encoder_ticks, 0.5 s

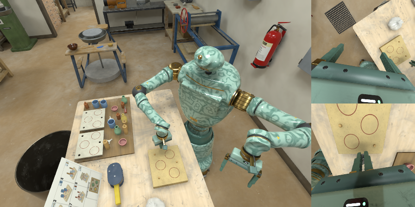R joints 96 17 -96 92 116 -99 43, 485 -35 883, 0 0 -100, 89 -45 0, 8. L joints 137 74 -108 115 125 -105 79, 481 376 1085, 35 3 -94, 10 -100 1, 110. Torso joints 278. Base. Camera 902 301 1828, -52 -47 -72, -65 76 -3
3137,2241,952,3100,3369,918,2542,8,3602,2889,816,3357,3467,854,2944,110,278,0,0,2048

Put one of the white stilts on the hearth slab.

3137,2241,952,3101,3369,918,2542,0,3602,2889,816,3358,3467,853,2944,110,278,22,2,2030
